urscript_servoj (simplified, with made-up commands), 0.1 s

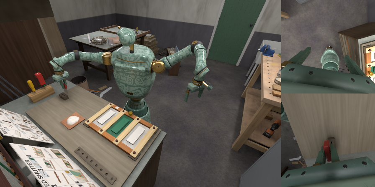R joints 101 85 -81 104 133 -121 -20, 423 -483 152, 4 0 -100, 99 -16 4, 15. L joints 41 131 -39 113 149 -91 67, 283 537 218, 0 0 -100, 70 -71 0, 110. Torso joints 284. Base. Camera 1123 444 827, -75 -26 -61, -34 94 1
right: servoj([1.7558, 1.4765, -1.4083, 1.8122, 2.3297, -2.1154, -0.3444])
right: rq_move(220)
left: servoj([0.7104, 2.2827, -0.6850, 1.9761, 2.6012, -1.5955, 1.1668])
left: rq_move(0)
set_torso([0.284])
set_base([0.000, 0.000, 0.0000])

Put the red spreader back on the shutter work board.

right: servoj([1.7298, 1.4648, -1.4078, 1.6636, 2.3175, -2.1327, -0.3850])
right: rq_move(237)
left: servoj([0.7093, 2.2822, -0.6845, 1.9755, 2.6008, -1.5957, 1.1671])
set_base([0.000, 0.000, -0.0001])
